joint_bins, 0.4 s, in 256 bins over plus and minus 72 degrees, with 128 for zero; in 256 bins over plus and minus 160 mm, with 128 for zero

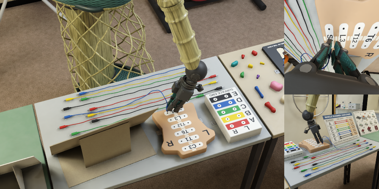R joints 121 21 -1 102 139 41 -10, 632 -435 79, -30 -19 -93, 49 -87 1, 11. Torso joints 764. Camera 1133 -1498 1464, -35 57 -74, 86 50 -2

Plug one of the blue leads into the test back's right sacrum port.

126 128 128 127 128 127 128 0 128
